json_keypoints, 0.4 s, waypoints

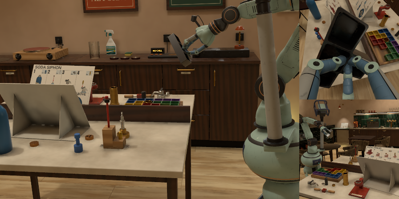R 339 50 1256, 79 13 -60, -18 -89 -42, 0, tips 0 -15 145, 5 -1 146, -5 0 146. Base. Camera -338 1530 1493, 49 -83 -27, -87 -50 -4
{"arm": {"points": [244.2, 34.4, 1328.2, 340.4, 58.8, 1259.9, 336.7, 40.9, 1251.4], "thumb": [0.0, -14.7, 145.0], "index": [4.6, -0.6, 146.4], "middle": [-5.0, -0.3, 146.2]}, "base": [0.0, 0.0, 0.000]}

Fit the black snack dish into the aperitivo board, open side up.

{"arm": {"points": [349.8, -28.6, 1305.2, 429.5, -16.0, 1213.4, 422.6, -62.1, 1212.9], "thumb": [0.0, 5.2, 133.1], "index": [-26.2, -14.5, 120.4], "middle": [25.1, -14.3, 120.2]}, "base": [-0.2, 0.2, 0.000]}
